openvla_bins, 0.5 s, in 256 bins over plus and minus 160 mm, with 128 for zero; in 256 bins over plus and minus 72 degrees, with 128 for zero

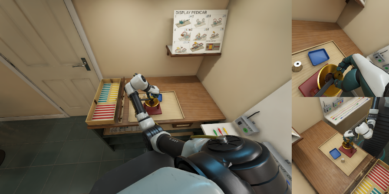R 47 -1 742, 0 66 75, 91 -32 28, 24, tips 14 26 125, 24 65 125, 6 65 126, -10 41 66, -21 39 60. Camera 1551, 0 -67 -74

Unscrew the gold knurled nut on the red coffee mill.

128 128 128 128 124 124 15 130 149 120 126 117 125 127 117 124 128 128 125 128 129 124
